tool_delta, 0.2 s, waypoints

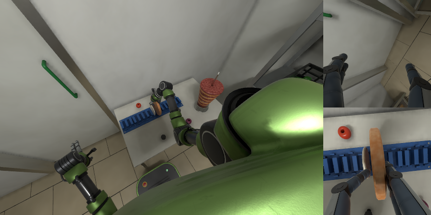R -49 758 562, -7 97 25, 88 -5 47, 31, tips 0 -24 146, 12 24 158, -12 24 158. L -507 739 158, -54 64 55, 45 77 -45, 126, tips 0 75 145, 12 -74 147, -12 -74 147. Base. Head -29 56. Camera 922, 0 83 56, 100 0 0

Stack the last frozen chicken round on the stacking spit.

R501496522500501500499t500501499i500499500m500500500 L500500500499500500500 B500500500 E503502
